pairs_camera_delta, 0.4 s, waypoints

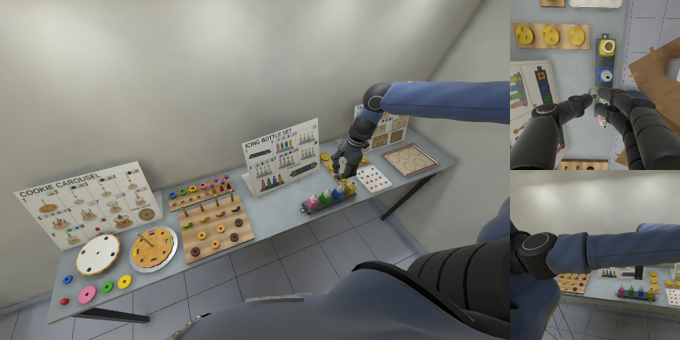R 372 12 886, -2 64 77, 33 73 -60, 4, tips 0 -15 177, 15 13 178, -15 9 177. Base. Head -15 50. Camera 884, 0 -64 -77

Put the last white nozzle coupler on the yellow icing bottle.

position x=+92 y=+21 z=+32 rotation rx=+0.2 ry=+0.5 rz=-0.5 grip=-4 thumb thumb_x=+0 thumb_y=+2 thumb_z=-1 index index_x=+0 index_y=-3 index_z=+0 middle middle_x=+0 middle_y=+0 middle_z=+0 | head pan=+0.1 tilt=+0.0
